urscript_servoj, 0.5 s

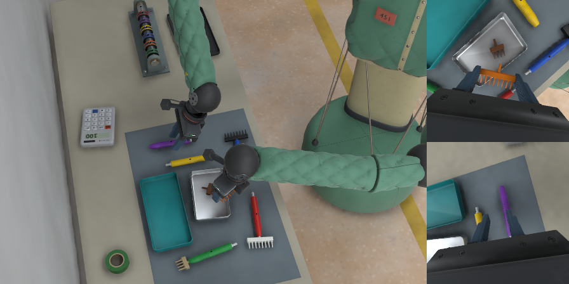R joints -43 131 26 112 79 -63 -71, 764 -470 50, 28 -37 -88, -80 -60 0, 36. L joints 80 1 -71 67 -97 92 -45, 854 -258 64, -8 -24 -97, -95 33 0, 71. Torso joints 556. Camera 1620 117 1555, -49 -26 -83, -44 90 -2
servoj([-0.7538, 2.2877, 0.4467, 1.9596, 1.3739, -1.1077, -1.2333]) # right
rq_move(173) # right
servoj([1.3959, 0.0153, -1.2358, 1.1750, -1.6866, 1.6106, -0.7839]) # left
rq_move(90) # left
set_torso([0.556])

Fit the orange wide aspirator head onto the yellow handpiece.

servoj([-0.8559, 2.2478, 0.5832, 1.7576, 1.8361, -1.1259, -1.6121]) # right
servoj([1.3960, 0.0163, -1.2355, 1.1768, -1.6863, 1.6107, -0.7830]) # left
rq_move(113) # left
